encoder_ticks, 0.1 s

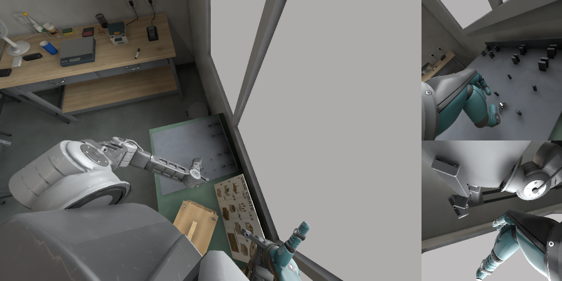R joints -37 16 -17 137 4 75 -5, 255 -161 706, 67 20 72, -68 -23 70, 96, tips 15 -12 123, 21 106 124, 4 106 125, -13 107 122. L joints 1 36 -69 89 157 71 -60, 278 219 56, 0 -1 -100, -78 -63 0, 14, tips 17 -26 106, 17 -68 108, 6 -43 75, -10 -40 66. Torso joints 674. Base. Head 45 69. Camera 200 39 1012, 26 26 -93, 71 -71 0
1630,2225,1857,3608,2089,2904,1989,96,15,-12,123,21,106,124,4,106,125,-13,107,122,2060,2452,1263,3065,3838,2853,1367,14,17,-26,106,17,-68,108,6,-43,75,-10,-40,66,674,0,0,2048,2559,2830

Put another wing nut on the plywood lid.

1631,2225,1857,3607,2089,2905,1989,96,15,-12,123,21,106,124,4,106,125,-13,107,122,2019,2405,1341,3041,3833,2887,1373,14,17,-26,107,17,-68,108,6,-43,74,-10,-41,67,675,0,0,2048,2558,2830
